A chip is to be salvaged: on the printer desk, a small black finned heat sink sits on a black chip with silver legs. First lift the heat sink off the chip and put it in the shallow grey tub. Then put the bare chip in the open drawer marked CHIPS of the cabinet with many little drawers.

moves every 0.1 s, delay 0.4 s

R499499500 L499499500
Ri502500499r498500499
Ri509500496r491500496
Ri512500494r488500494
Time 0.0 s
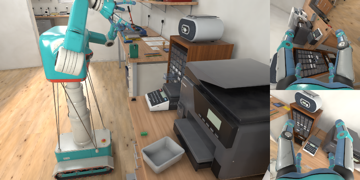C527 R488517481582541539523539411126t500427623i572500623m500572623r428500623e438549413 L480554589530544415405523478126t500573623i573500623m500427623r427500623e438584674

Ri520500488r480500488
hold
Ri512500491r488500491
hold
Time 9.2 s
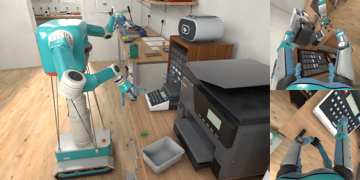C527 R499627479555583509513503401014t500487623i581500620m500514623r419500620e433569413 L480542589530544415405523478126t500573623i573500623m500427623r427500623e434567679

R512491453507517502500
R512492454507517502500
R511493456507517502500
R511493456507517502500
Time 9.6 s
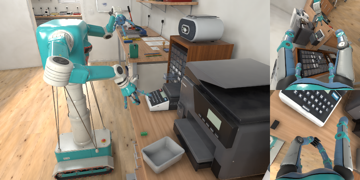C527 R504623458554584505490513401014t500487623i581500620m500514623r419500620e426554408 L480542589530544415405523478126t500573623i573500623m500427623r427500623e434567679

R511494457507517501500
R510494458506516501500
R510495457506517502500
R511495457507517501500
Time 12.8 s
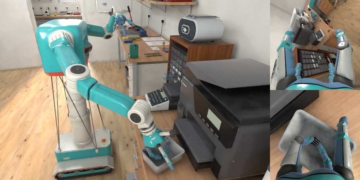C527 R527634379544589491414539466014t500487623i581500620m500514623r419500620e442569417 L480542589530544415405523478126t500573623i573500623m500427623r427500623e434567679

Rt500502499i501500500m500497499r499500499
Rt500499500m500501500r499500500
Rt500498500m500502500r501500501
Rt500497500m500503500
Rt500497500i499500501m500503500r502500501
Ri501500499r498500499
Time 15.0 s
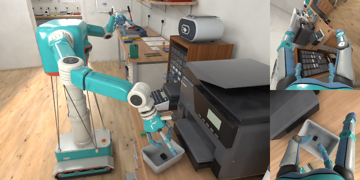C527 R527616379544589491414539466024t500481623i592500613m500518624r408500613e438559413 L480542589530544415405523478126t500573623i573500623m500427623r427500623e434567679

Rt500475505i505500495m500526504
Rt500459503m500543502
Rt500458498i505500496m500546498
Rt500468495m500533495
Ri502500498
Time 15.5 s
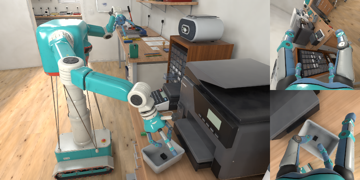C527 R527616379544589491414539466031t500477625i591500613m500522625r407500612e438559413 L480542589530544415405523478126t500573623i573500623m500427623r427500623e434567679

Ri502500498
Rm500503499
R499498501t500504500m500496500
R497494510499499500500t500512500i501500499m500488500
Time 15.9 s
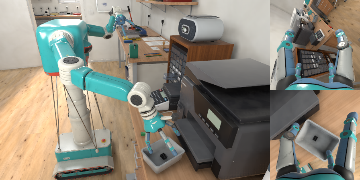C527 R527616379544589491414539466124t500431625i595500610m500568625r407500612e438559413 L480542589530544415405523478126t500573623i573500623m500427623r427500623e434567679

R493491521498497499500
R489492534497491499500t500510499m500490499
R487496544496486499500t500507499m500490499
R486500548495484499500t500506500m500489500
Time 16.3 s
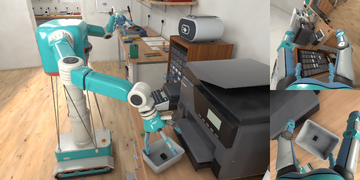C527 R527616379544589491414539466126t500430624i596500609m500570624r407500612e437557412 L480542589530544415405523478126t500573623i573500623m500427623r427500623e434567679

R486501547494483499500t500505500m500488500
R487501545494482499500t500506500m500487498
R487502544494482499500t500507500m500488496
R487502543494483499500t500508500m500488492
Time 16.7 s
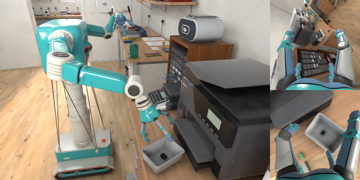C527 R522614396547588493421538451099t500443623i596500609m500555623r407500612e427548408 L480542589530544415405523478126t500573623i573500623m500427623r427500623e434567679

R487502543494483499500t500508500m500487490
R488503542494484498500t500508498m500488492
R488504542494484498500t500508495m500490495
R488504543494483498500t500510491m500497498
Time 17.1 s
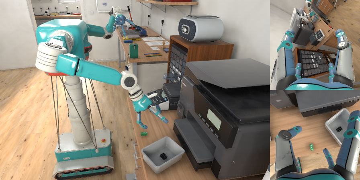C527 R517615416549587497438533429077t500450623i596500608m500540620r407500612e423542408 L480542589530544415405523478126t500573623i573500623m500427623r427500623e434567679

R488504543493483498500t500512490m500497500
R488504543493483498500t500511493m500498500
R488504543494484497500t500509496
R488504544494484497500t500499502i499500501m500496498
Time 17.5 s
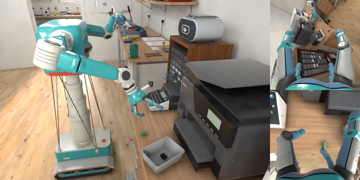C527 R512617434552585501458526413053t500461620i596500608m500527611r407500612e423542407 L480542589530544415405523478126t500573623i573500623m500427623r427500623e434567679

R488505544493483497500t500494503i501500500m500499500
R487506545493483497500t500499499
R487506547494484497500t500503498m500501501
R488507548494485497500t500504497m500501500
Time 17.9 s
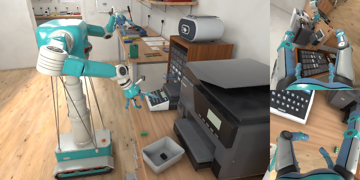C527 R506620454554584506483518403038t500474612i596500608m500525611r407500611e425550408 L480542589530544415405523478126t500573623i573500623m500427623r427500623e434567679

R488508549494485497500t500504499
R490508544495488498500
R493508536496492498500
R495508527498495499500
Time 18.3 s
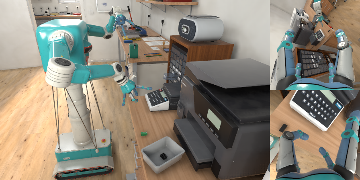C527 R501623474556582511508508401039t500472612i596500609m500524611r407500611e431565411 L480542589530544415405523478126t500573623i573500623m500427623r427500623e434567679

R498507518
R500504510
R500502504
R500501501
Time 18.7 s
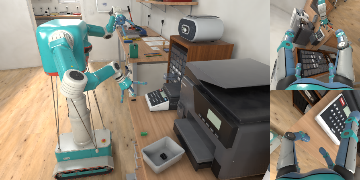C527 R498627492557581514524500403036t500475611i595500609m500524611r407500611e438578419 L480542589530544415405523478126t500573623i573500623m500427623r427500623e434567679

hold
hold
hold
R500506497t500504500i501500499m500495500
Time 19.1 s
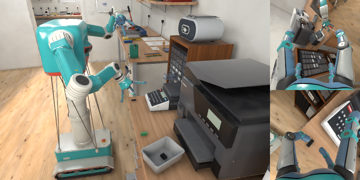C527 R498629496557581515525500403036t500475611i595500609m500525611r407500611e439581421 L480542589530544415405523478126t500573623i573500623m500427623r427500623e434567679

R500514494500501499500
R500519495t500504500
R499520497500501500500t500500499m500499500
R499517498t500502499i500500499m500496498r498500498
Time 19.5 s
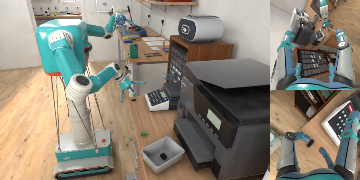C527 R498630495557581515525500403035t500476611i595500610m500524611r407500611e439581421 L480542589530544415405523478126t500573623i573500623m500427623r427500623e434567679

R499513499t500499500i502500498m500499500r497500497
R499508500t500502499i501500499m500496498r498500498
R500504500t500501501i503500497m500501501r496500497
Rt500501500i502500498m500498499r497500497
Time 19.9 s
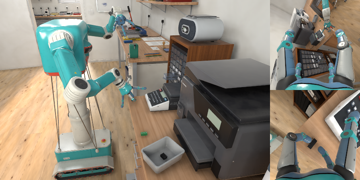C527 R498639494557581514523500403028t500479610i594500610m500520611r407500611e436585422 L480542589530544415405523478126t500573623i573500623m500427623r427500623e434567679

Rt500503499i500500499m500496498r499500499
Rt500504499i497500502m500493497r504500503
Rt500504499i496500503r505500504
Ri496500503m500495498r505500504
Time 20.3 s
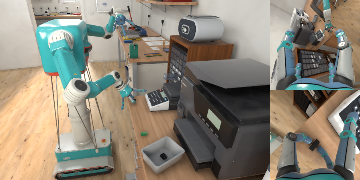C527 R498641494557581514523500403024t500481610i593500611m500518610r406500610e436587422 L480542589530544415405523478126t500573623i573500623m500427623r427500623e434567679

Rt500503500i498500502m500496499r505500504
Rt500503500i499500501r506500504
Rm500497500r506500504
Rt500503500m500497499r506500504
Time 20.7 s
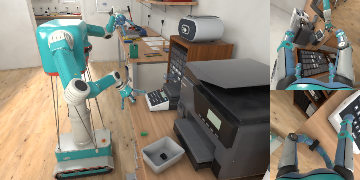C527 R498641494557581514523500403014t500484608i586500616m500511607r410500613e436587422 L480542589530544415405523478126t500573623i573500623m500427623r427500623e434567679

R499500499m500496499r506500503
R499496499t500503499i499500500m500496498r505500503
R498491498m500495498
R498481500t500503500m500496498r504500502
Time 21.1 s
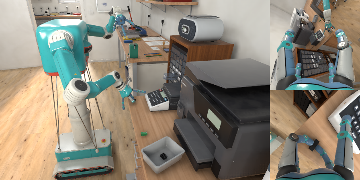C527 R498641494557581514523500403011t500486608i586500617m500510608r416500618e436587422 L480542589530544415405523478126t500573623i573500623m500427623r427500623e434567679

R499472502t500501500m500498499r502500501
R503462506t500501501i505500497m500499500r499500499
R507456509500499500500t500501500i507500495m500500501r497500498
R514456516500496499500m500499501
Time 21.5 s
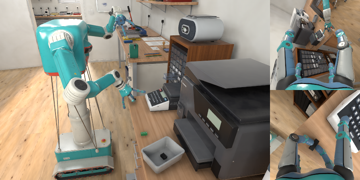C527 R498637494557581514523500403010t500486609i582500620m500510609r421500621e436585421 L480542589530544415405523478126t500573623i573500623m500427623r427500623e434567679

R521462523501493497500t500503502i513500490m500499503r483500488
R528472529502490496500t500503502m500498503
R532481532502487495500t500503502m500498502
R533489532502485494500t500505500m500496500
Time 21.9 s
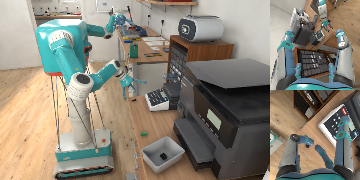C527 R501620498557580515526500403007t500488609i584500618m500508608r420500620e444578422 L480542589530544415405523478126t500573623i573500623m500427623r427500623e434567679

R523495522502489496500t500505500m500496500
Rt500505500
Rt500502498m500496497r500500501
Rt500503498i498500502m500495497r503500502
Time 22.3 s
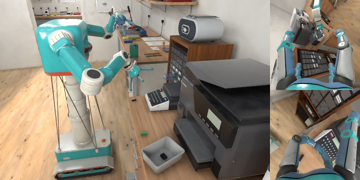C527 R515612511559576528543500410001t500492611i595500609m500506611r405500609e454578430 L480542589530544415405523478126t500573623i573500623m500427623r427500623e434567679

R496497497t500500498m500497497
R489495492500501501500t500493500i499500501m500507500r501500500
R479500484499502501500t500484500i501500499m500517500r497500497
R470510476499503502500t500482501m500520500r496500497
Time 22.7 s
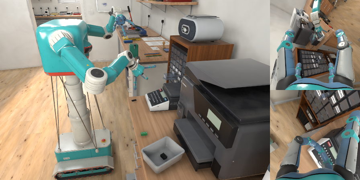C527 R517611514559575531547500412000t500495611i596500609m500505611r404500609e456578431 L480542589530544415405523478126t500573623i573500623m500427623r427500623e434567679

R466518473499504502500
R467523473499504502500t500494499i502500498m500508500
R471525476499503502500t500498499r497500497
R476525481499503502500
